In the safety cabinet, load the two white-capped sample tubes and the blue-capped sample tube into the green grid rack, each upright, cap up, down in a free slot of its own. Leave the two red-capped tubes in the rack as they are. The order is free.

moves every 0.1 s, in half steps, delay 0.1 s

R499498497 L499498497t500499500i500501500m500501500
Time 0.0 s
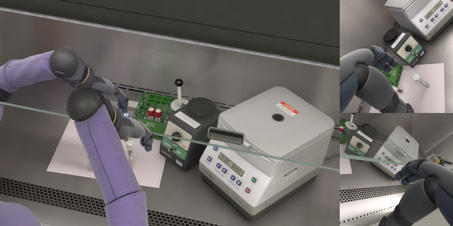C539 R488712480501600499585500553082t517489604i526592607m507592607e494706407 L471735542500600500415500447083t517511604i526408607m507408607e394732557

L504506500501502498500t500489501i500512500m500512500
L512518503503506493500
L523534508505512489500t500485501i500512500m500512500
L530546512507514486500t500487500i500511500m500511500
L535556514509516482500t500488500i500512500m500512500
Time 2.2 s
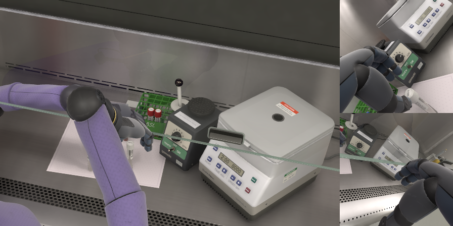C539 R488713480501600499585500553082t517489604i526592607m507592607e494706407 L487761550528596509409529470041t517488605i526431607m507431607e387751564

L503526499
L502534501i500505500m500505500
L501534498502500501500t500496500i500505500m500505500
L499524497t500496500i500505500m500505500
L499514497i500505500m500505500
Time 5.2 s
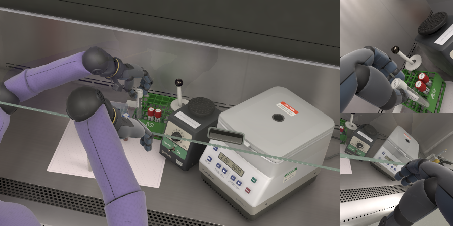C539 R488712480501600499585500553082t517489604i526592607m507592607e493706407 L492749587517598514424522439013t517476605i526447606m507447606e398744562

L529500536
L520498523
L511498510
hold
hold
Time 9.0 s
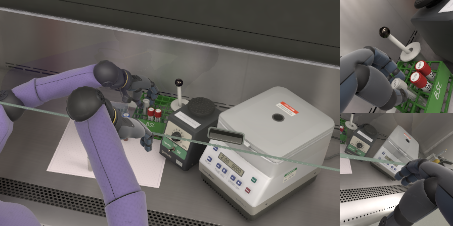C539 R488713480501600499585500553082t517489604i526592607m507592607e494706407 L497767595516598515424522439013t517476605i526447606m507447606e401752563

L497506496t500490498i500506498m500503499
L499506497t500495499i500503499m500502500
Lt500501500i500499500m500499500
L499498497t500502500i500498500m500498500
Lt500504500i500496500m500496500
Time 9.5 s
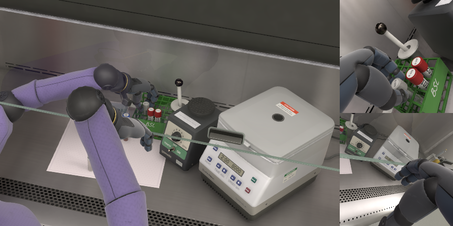C539 R488713480501600499585500553082t517489604i526592607m507592607e494706407 L497769595516597515424522439016t517477606i526446607m507446607e400753563

Lt500507500i500491500m500491500
Lt500505500
Lt500502500i500495500m500495500
hold
hold
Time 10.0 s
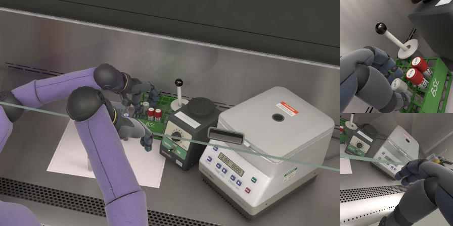C539 R488713480501600499585500553082t517489604i526592607m507592607e494706407 L497769595516598515424522439029t517482606i526437607m507437607e400753563

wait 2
L499476497
L496456494500498500500
L481448480501494498500
L463456462504488497500t500505500i500495500m500495500
L450476452504484495500t500506500i500494500m500494500
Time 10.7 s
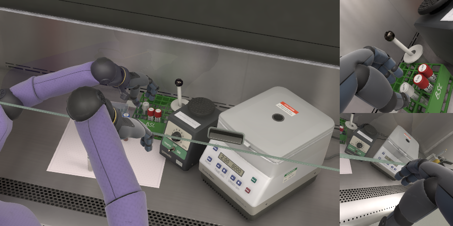C539 R488713480501600499585500553082t517489604i526592607m507592607e494706407 L493760591516597517427524436031t517483606i526437607m507437607e398750563

L449496449505482494500e457502506
L456504457504482495500e465500503
L467502467502486496500
L483500481501492498500
hold
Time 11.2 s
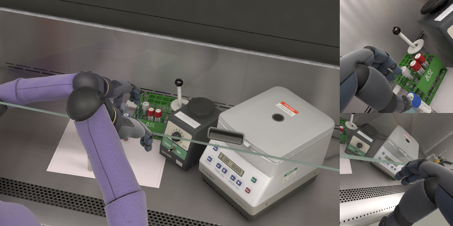C539 R488712480501600499585500553082t517489604i526592607m507592607e494706407 L483761582518596522437529427041t517488606i526432607m507432607e389750564

hold
hold
hold
Le510514502
Le514524504
Le518528504
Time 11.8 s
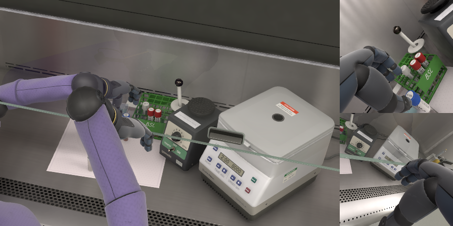C539 R488713480501600499585500553082t517489604i526592607m507592607e494706407 L483761581518596522438529427041t517488606i526432607m507432607e389751564

Le516526503
L497498496e519526502
Le514526502
hold
hold
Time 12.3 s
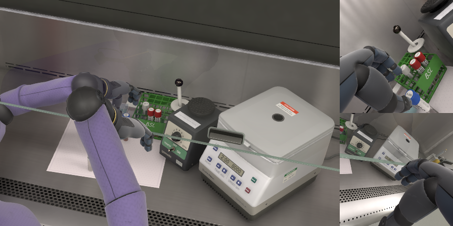C539 R488713480501600499585500553082t517489604i526592607m507592607e494706407 L483761581518596522438529427041t517488606i526432607m507432607e392758565

hold
hold
L499500497t500498500i500501500m500501500
L497510496t500494500i500505500m500505500
L495524496
L497532496t500495500i500505500m500505500
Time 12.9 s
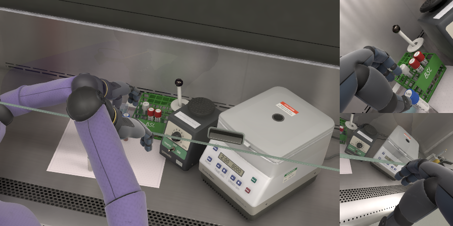C539 R488713480501600499585500553082t517489604i526592607m507592607e494706407 L483763581518596522438529427036t517485606i526434607m507434607e392759565

L497534496t500496500i500506500m500506500
L499526497t500496500i500506500m500506500
L499514497t500496500i500506500m500506500
Lt500496500i500506500m500506500
Lt500495500i500506500m500506500
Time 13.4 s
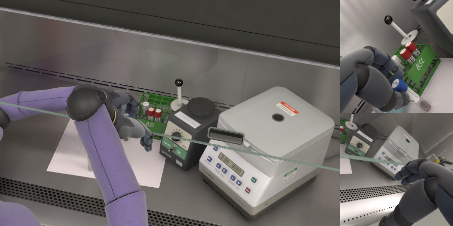C539 R488713480501600499585500553082t517489604i526592607m507592607e494706407 L482770581518596522438529427023t517480606i526442607m507442607e390762566

L499496497i500506500m500506500
Lt500500499i500503500m500506500
Lt500497499i500502499m500501499
Lt501492498i500503498m500501499
Lt501487497i500505497m500502498
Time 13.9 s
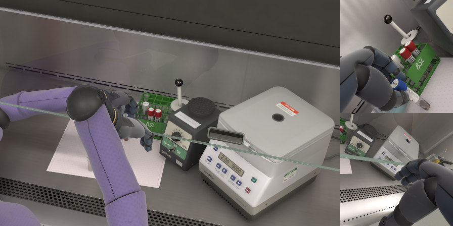C539 R488713480501600499585500553082t517489604i526592607m507592607e494706407 L482770581518596522438529427016t517479606i526447607m507447607e390762566

hold
Li500507498m500504499
Li500507498
L499494497500498500500
L499480497498492499500
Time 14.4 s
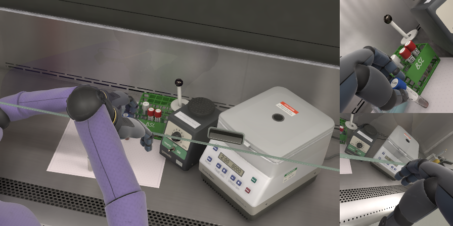C539 R488713480501600499585500553082t517489604i526592607m507592607e494706407 L482771581518596522438528427013t517476605i526447607m507447607e390762566

L501462498497484501500
L502444496496476503500
L501434498496472505500
L506426510494472504500
L513428524495470502500
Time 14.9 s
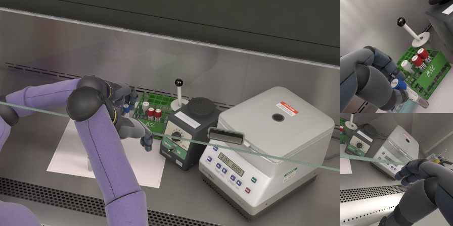C539 R488713480501600499585500553082t517489604i526592607m507592607e494706407 L483758581512597522452525416013t517476605i526447607m507447607e401754563

L526452543496472503500
L535478561498478504500
L534496563499486502500
L527500555
L522500542e528492487
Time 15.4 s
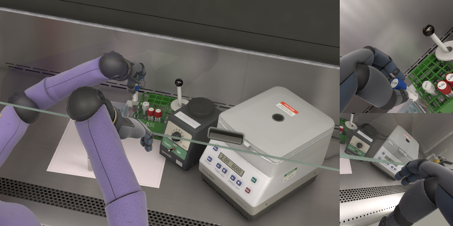C539 R488713480501600499585500553082t517489604i526592607m507592607e494706407 L490750596506598519470520407013t517476605i526447607m507447607e415749558

L516500527
L507498512
L501498503
hold
hold
